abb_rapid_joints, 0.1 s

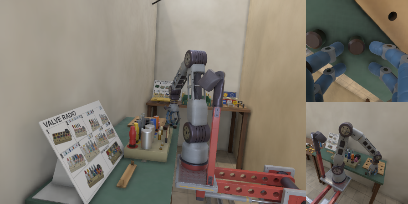R joints 66 6 126 0 48 -21, 477 -357 7, 0 0 -100, 70 -71 0, 37, tips 19 -26 147, 18 26 147, -18 26 146, -18 -26 147. Torso joints 217. Base. Camera 409 1128 426, 15 -97 -18, -99 -16 4
MoveAbsJ [66.5,5.7,125.9,0.3,48.5,-21.0], vmax, fine, tool0;
g_MoveTo 36.6;
Set_thumb [18.8,-26.3,146.6];
Set_index [18.4,26.3,146.7];
Set_middle [-18.4,26.1,146.4];
Set_ring [-18.4,-26.1,146.6];
Set_torso [217.3];
Set_base [0.0,0.0,0.0];

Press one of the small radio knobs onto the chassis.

MoveAbsJ [66.4,6.3,126.4,0.3,47.3,-21.0], vmax, fine, tool0;
g_MoveTo 26.0;
Set_thumb [18.8,-19.7,146.6];
Set_index [18.4,19.2,146.7];
Set_middle [-18.4,19.6,146.4];
Set_ring [-18.4,-19.1,146.6];
Set_base [0.0,0.2,0.0];
